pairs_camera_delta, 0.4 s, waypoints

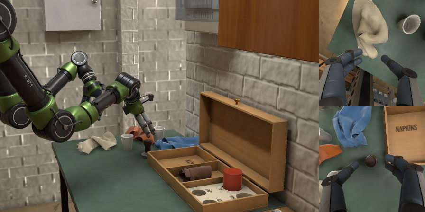R -50 96 1668, 41 84 35, 35 21 -91, 60, tips 0 -39 145, 12 38 146, -12 38 147. L -281 41 1773, 1 98 22, 80 13 -59, 43, tips 0 30 146, 12 -29 146, -12 -29 147. Base. Camera 586, 0 -97 -23

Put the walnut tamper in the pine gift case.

R: position x=-5 y=+4 z=+8 rotation rx=+0.3 ry=-0.1 rz=+0.0 thumb thumb_x=+0 thumb_y=+0 thumb_z=+0 index index_x=+0 index_y=+0 index_z=+0 middle middle_x=+0 middle_y=+0 middle_z=+0 | L: position x=+0 y=+0 z=+0 grip=-1 thumb thumb_x=+0 thumb_y=+1 thumb_z=+0 index index_x=+0 index_y=+0 index_z=+0 | base forward=+0 left=+0 turn_left=+0.0
